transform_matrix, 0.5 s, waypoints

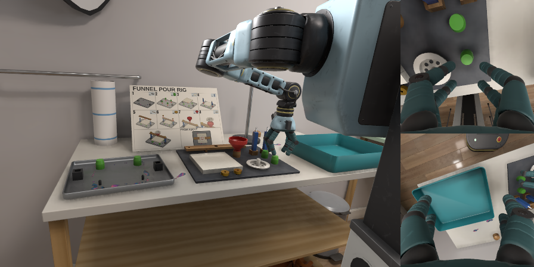R 441 -209 289, 0 0 -100, 0 100 0, 112, tips 19 -66 131, 19 66 131, -19 66 131, -19 -66 131. L 417 53 70, 0 0 -100, 8 -100 0, 38, tips 18 27 131, 19 -27 131, -19 -27 131, -19 27 131. Base. Camera -390 389 338, 96 -4 -26, -3 -100 6
right matrix: -1.000 0.000 -0.002 0.441 0.000 1.000 0.001 -0.209 0.002 0.001 -1.000 0.289; gripper: 0.112; thumb: 0.019 -0.066 0.131; index: 0.019 0.066 0.131; middle: -0.019 0.066 0.131; ring: -0.019 -0.066 0.131
left matrix: 0.997 0.079 -0.002 0.417 0.079 -0.997 0.000 0.053 -0.002 -0.001 -1.000 0.070; gripper: 0.038; thumb: 0.018 0.027 0.131; index: 0.019 -0.027 0.131; middle: -0.019 -0.027 0.131; ring: -0.019 0.027 0.131
base: 0.000 0.000 0.000

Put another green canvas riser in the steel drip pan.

left matrix: 0.997 0.079 -0.003 0.418 0.079 -0.997 0.001 0.054 -0.003 -0.001 -1.000 0.037; thumb: 0.018 0.028 0.131; middle: -0.019 -0.026 0.131; ring: -0.019 0.026 0.131
